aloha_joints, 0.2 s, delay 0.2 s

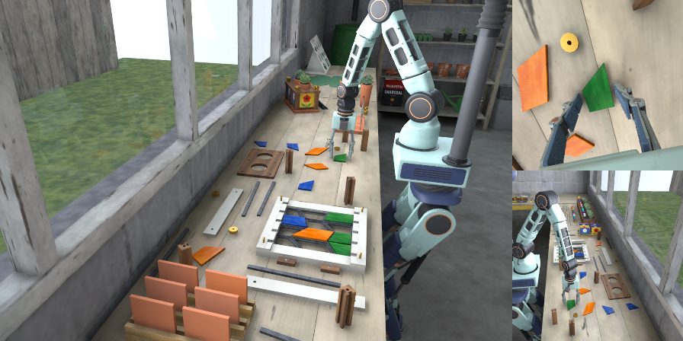R joints 23 27 -12 136 18 18 39, 303 -183 25, 0 0 -100, -100 -2 0, 65. Torso joints 385. Base. Camera 257 1455 708, 23 -87 -43, -97 -26 1
[0.397, 0.466, -0.213, 2.376, 0.309, 0.323, 0.673, 0.47, 0.385, 0.000, 0.000, 0.000]

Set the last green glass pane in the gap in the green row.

[0.397, 0.466, -0.213, 2.375, 0.309, 0.323, 0.673, 0.33, 0.385, 0.000, 0.000, 0.000]
